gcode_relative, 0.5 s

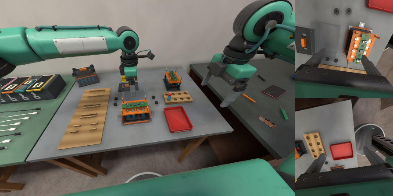R 372 -297 215, -1 0 -100, -100 0 1, 110. L 528 2 152, 1 0 -100, -100 0 -1, 104. Base. Head -8 45. Camera 135 -13 457, 70 -10 -71, -14 -99 0

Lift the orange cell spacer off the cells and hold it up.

T2 G91 G1 X-57.5 Y-0.3 Z-20.2 A-0.4 B0.2 C-0.4 S103.8
